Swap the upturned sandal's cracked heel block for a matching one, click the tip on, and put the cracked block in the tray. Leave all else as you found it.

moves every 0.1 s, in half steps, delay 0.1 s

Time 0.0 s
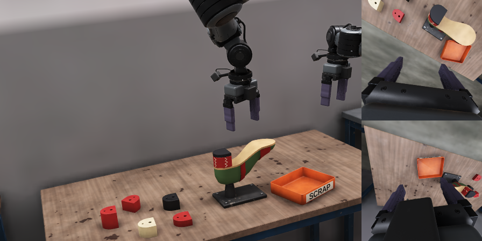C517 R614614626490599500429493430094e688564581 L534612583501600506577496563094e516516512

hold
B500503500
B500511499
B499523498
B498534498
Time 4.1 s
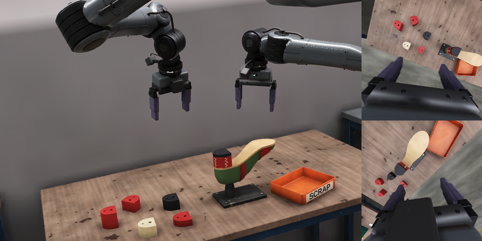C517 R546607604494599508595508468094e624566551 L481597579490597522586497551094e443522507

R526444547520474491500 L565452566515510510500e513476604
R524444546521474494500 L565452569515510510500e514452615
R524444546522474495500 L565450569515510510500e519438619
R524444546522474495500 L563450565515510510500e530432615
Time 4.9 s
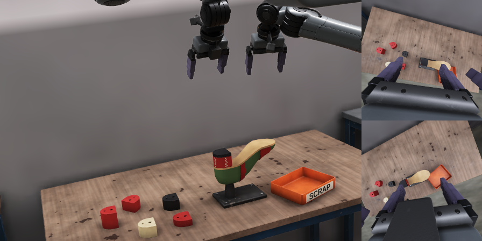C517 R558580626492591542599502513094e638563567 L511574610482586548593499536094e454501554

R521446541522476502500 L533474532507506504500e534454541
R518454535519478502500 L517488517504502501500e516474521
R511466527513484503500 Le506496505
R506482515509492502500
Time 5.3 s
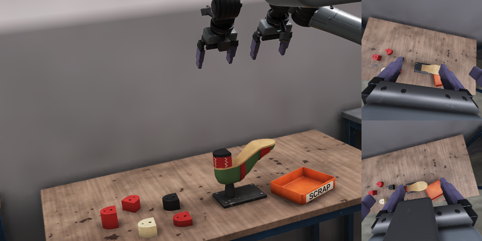C517 R563569635483583553595500531094e644562567 L517569616481583553594500533094e462491564

R502494504
hold
hold
hold
R500506500e494508495 L500504500
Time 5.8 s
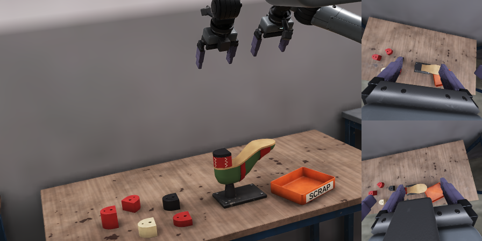C517 R563567636481582554594500533094e645562566 L517569616481583553594500533094e462492564

R500514500e494516495 L500512500e500510500
R500522500e498524499 L500522500e500520500
R500528500e499530502 L500530500e500530500
R500536500e500538500 L500538500e500538500
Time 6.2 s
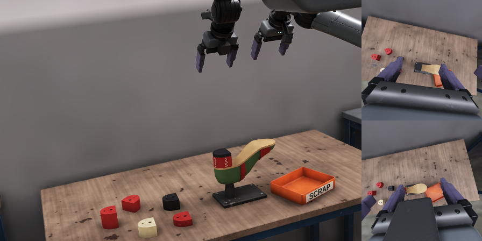C517 R563571636481582554594500533094e644565566 L517573616482583553594500533094e462494564

R500544500e503540500 L500544500e500542500
R500552500e506540499 L500552500e500548500
R500550500e506540499 L500550500e500546500
R501542498e501540498 L500542500e500542500
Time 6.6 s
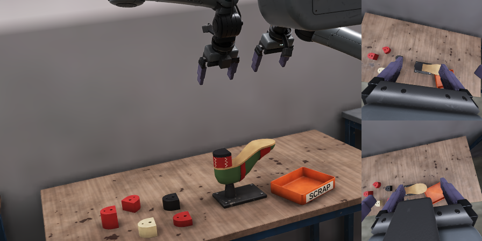C517 R563580636481582554594500533094e645574566 L517582616481583553594500533094e462504564

R500538500e498540499 L500536500e500538500
R500536500e497540500 L500536500e500538500
R500538500e499540502 L500538500e500540500
R500540500e500540500 L500540500e500540500
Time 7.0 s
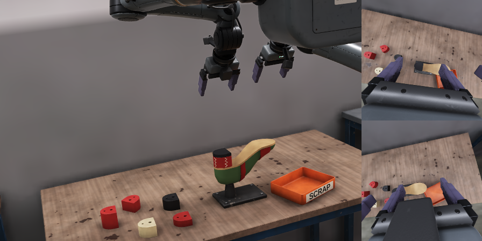C517 R563590636481582554594500533094e645583566 L517593616482583553594500533094e462513564

R500540500e500540500 L500540500e500540500
R500542500e500540500 L500540500e500540500
R500540500e500540500 L500538500e500540500
R500540500e500540500 L500542500e500540500
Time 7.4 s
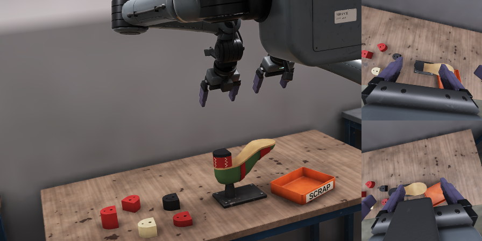C517 R563600636481582554594500533094e645592566 L517602616481583553594500533094e462522564

R500538500e499540502 L500540500e500540500
R500540500e500540500 L500540500e500540500
R500540500e500540500 L500538500e500538500
R500540500e500540500 L500540500e500540500
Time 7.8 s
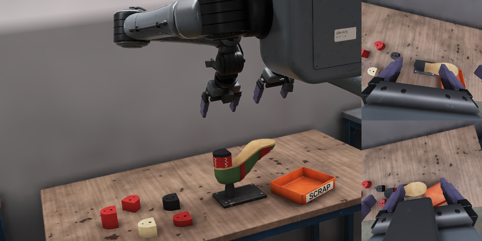C517 R563609636481582554594500533094e645601566 L517611616481583553594500533094e462531564

R500540500e500540500 L500540500e500540500
R500540500e500540500 L500540500e500540500
R500538500e497540500 L500538500e500540500
R500538500e497540500 L500538500e500540500
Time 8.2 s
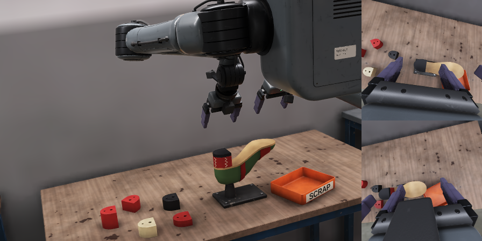C517 R563617636481582554594500533094e645610566 L517619616481583553594500533094e462540564

R500538500e500540500 L500540500e500540500
R500540500e500540500 L500540500e500540500
R500540500e500540500 L500540500e500538500
R500540500e499540502 L500538500e500538500
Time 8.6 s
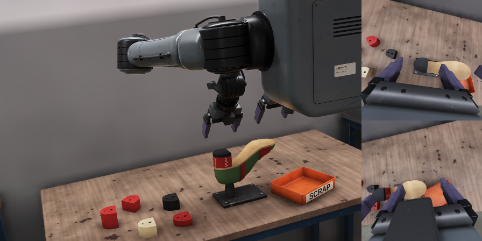C517 R563625636481582554594500533094e645619566 L517627616481583553594500533094e462549564

R500534500e494540501 L500532500e500536500
R500524500e492538501 L500524500e500530500
R500516500e494524501 L500516500e500520500
Re499510502 L500508500
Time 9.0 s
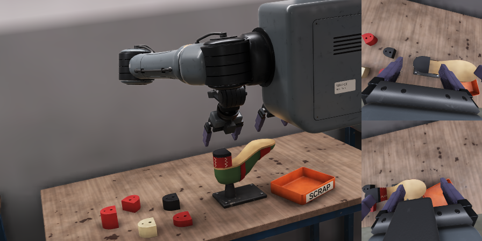C517 R563633636481582554594500533094e644628566 L517635616482583553594500533094e462557564

hold
hold
hold
L498516506500500500479e502496501
L497530513e503488505
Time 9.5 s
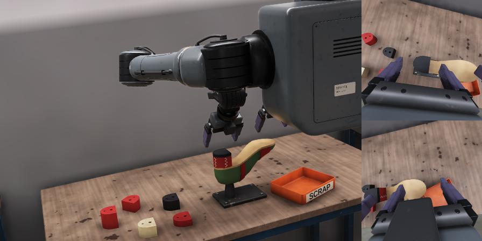C517 R563633636481582554594500533094e644629566 L517635616482583553594500533094e462558564

L497536516e508484509
L497536516e508488509
L497530513
L498520509500502500500
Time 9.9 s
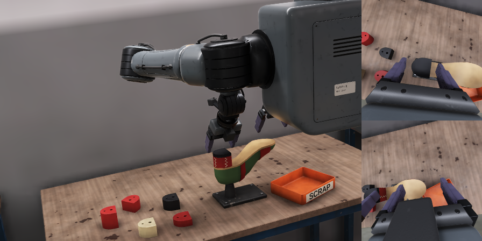C517 R563634636481582554594500533094e644629566 L516643619481583553594500533073e464555566

L499512504
L499504502500500500500
hold
hold
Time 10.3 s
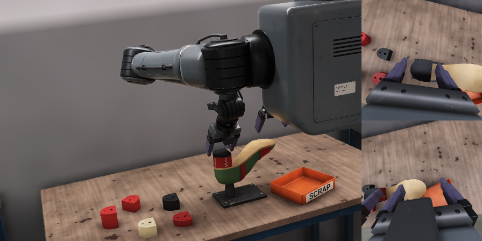C517 R563633636481582554594500533094e644629566 L516646621482583553594500533073e464557565

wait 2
L500500500500500500460
L500500500500500500460
L500500500500500500460
hold
L500500500500500500460
L500500500500500500490
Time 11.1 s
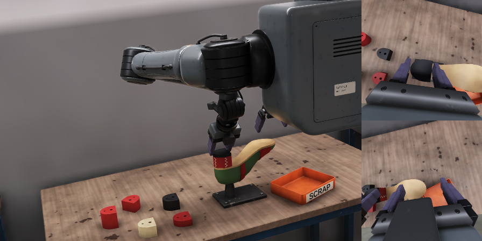C517 R563634636481582554594500533094e644629566 L516646621482583553594500533054e464557565

L500500500500500500490
L500500500500500500490
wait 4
L499494502
L500486503
L501478506
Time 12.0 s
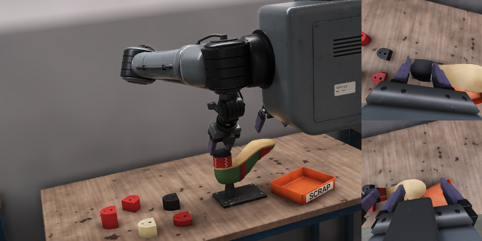C517 R563634636481582554594500533094e644629566 L516646621482583553594500533053e464557565

L499468507
L499462507
L500474503
L501478498e503476503
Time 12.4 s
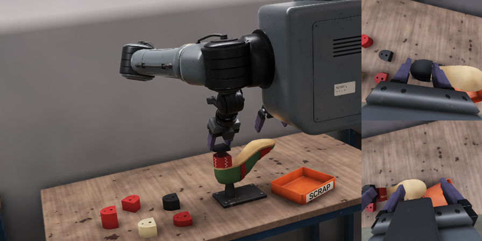C517 R563633636481582554594500533094e644629566 L516641622482583553594500533053e463554566

L500482497e503472505
L499488502
hold
hold
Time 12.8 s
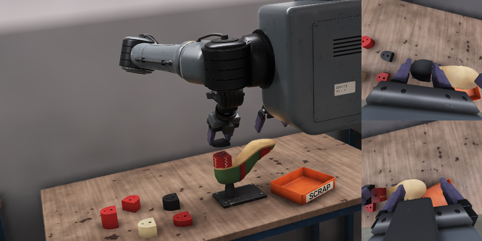C517 R563634636481582554594500533094e644629566 L516637622482583553594500533053e464549566

hold
R500500500500500500483 L487488503500496500500
L469480506500494500500e488472493
L443494513500490500500
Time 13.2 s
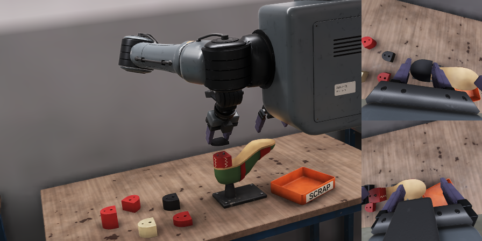C517 R563634636481582554594500533094e644629566 L514635622481583553594500535053e463549566

R496500499 L419518519499486502500
R482502493 L411538520500486500500
R466504488 L411550520500486500500
R445506478 L414556520500484500500
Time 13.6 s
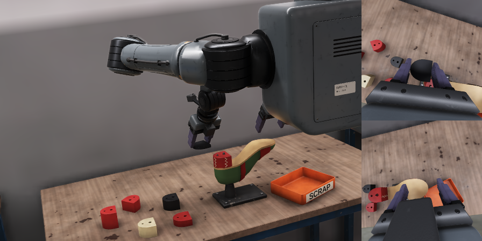C517 R562634635481582554594500533077e644628567 L499639626476583550590501543053e457548559

R429508470 L417562520502484501500e484526482
R419508467 L418566518502484501500e487526487
R413508464 L422568516501486498500e493532486
R410510465 L426574514501486498500e499534494
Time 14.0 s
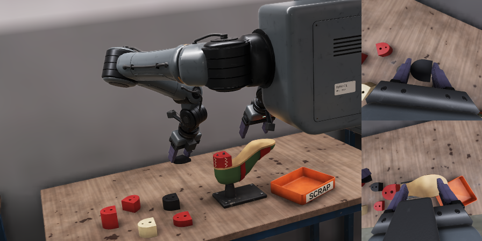C517 R547635629481582555594500533077e638624576 L480652630469583547584501553053e453555555

R411510463 L432576514500484500500e507536504
R417508465 L439580515500484500500
R425506469 L446584512500486500500
R441506475 L460584508502486501500
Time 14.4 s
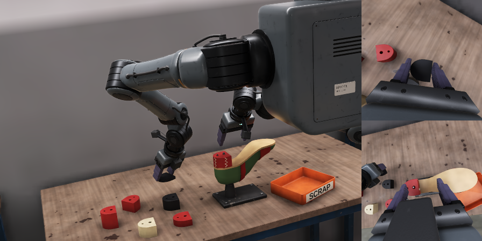C517 R525638621482582555594499533077e623620583 L463672634464583542577501564053e455564555

R458504481 L475576505502488501500
R479504491 L490560502500492500500
L499540502
L502524501
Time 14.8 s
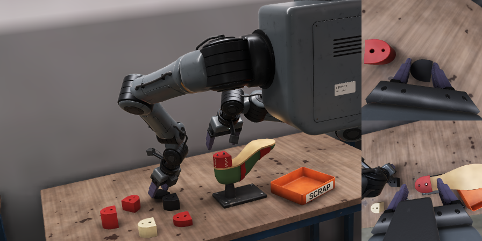C517 R517639617481582554594500533077e615617584 L458686635460583540572501570053e461575558

L501516498
L500508500
hold
hold
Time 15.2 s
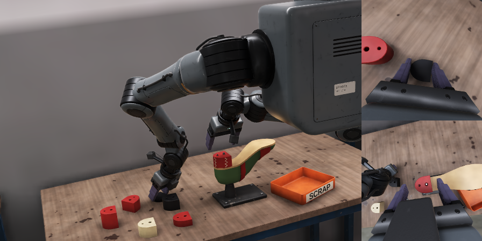C517 R517639617481582554594500533077e615617583 L458690635460583540571500570053e462577558

hold
hold
hold
R502500501
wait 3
R499516504 L501504498500500500520
R498534509 L501502498
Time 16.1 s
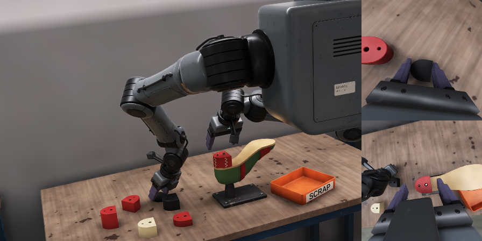C517 R517639618481582554594500533077e615618583 L458690635460583540571500570053e462577558

R498544512499500502500
R497546510
R496540507
R496526507
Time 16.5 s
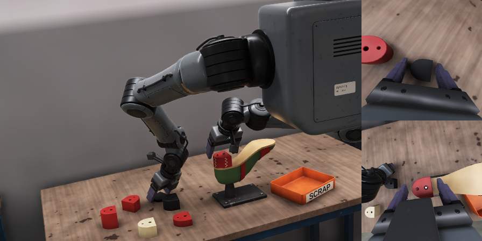C517 R517649620481582554594501533077e616618583 L458690635461583540572500570073e462577558

L499498502
R500502500
hold
hold
R500500500498500499460 L502482501500504500508
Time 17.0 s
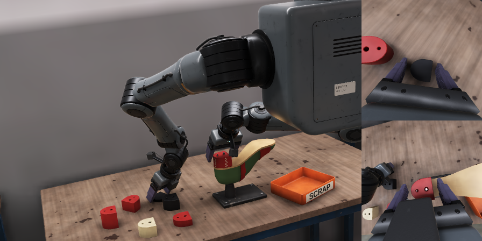C517 R516651621480582554594501533077e617618583 L458690635460583540571501570073e462577558

R500500500498500499460 L502464501500510500500
R497500500500500500460 L497460500500518500500
L498464499498528499500
L497466497498534499500
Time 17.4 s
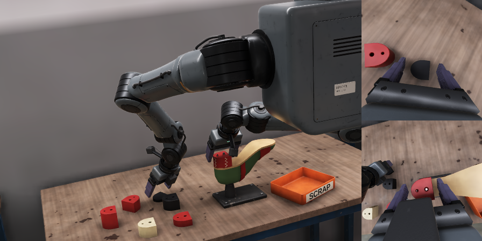C517 R516651621481582553594501533076e616618583 L458684635464583543577501564081e458572556

R500500500500500500460 L491466495498536499500e461470463
R502500501500500500490 L488468490498536499500e457480449
R502500501500500500490 L485470487500536500500e459486446
R502500501500500500490 L480476486500536500500
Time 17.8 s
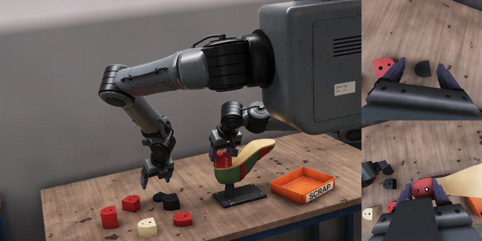C517 R516651621481582553594501533053e616618583 L456676634477584550591501541081e449565548

R500498500 L477482484500536500500e472486456
R500486500 L474488481500536500500e474494453
R500470500 L472494477498536499500e479496459
R500460500 L471496479498536499500e484498463
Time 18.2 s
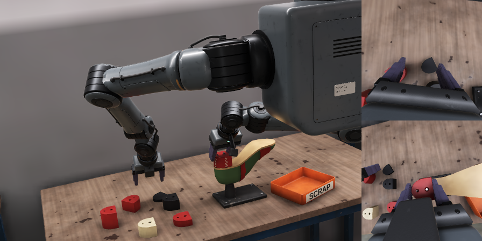C517 R516651621481582553594501533053e616618583 L452672631489584554598501518081e443563538

R502460501 L472498480500536500500e487504469
R502462501 L471504479500536500500e491504477
R503460500 L472508477498536499500
R507450501 L472506480498534499500
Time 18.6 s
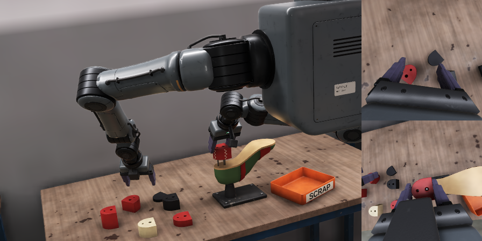C517 R516643621480582553594501533053e615618583 L445672625507584554599501486081e440563531

R520438501 L474508478499534502500
R547446505501498498500 L474510478499534502500e502512501
R578462512500496500500 L477512478500532500500
R595474513500494500500 L484512482500526500500
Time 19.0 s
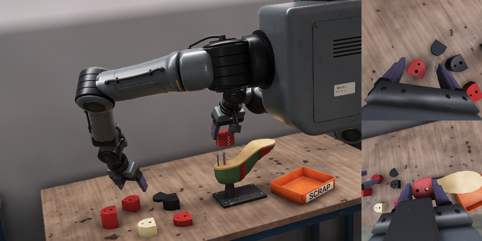C517 R520632621480582553594501534053e616619582 L439673621519585550593501463081e440564530

R598478513 L489508488500518500500
R597482515501496498500 L493504496500508500500
R599490514 L496502499
R601498513500496500500
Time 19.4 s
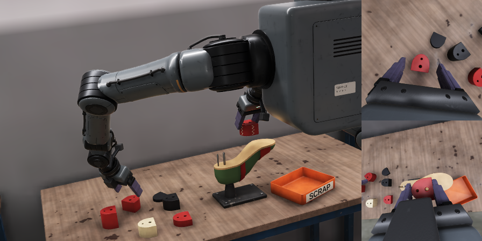C517 R543625624478582553592501538053e631625575 L435675618527584546585501448081e440565531

R599504514500494500500
R598516513
R594526512501496498500
R588538513501494498500
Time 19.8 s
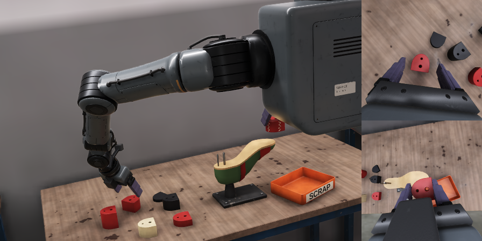C517 R563626627476582552591501541053e642631558 L435675617527584546585501448081e440565531

R582552513500496500500
R569568510500496500500
R556580507500496500500
R540588505500496500500
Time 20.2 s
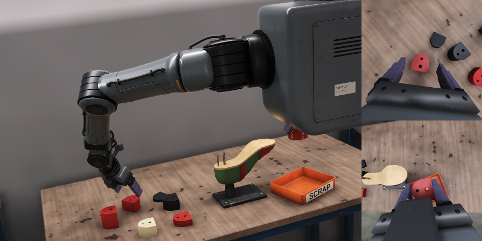C517 R584638630474582551589501545053e641634534 L435675617527585546585501448081e440565531

R525588505
R510572503500498500500
R504550501
R501526498500498500500
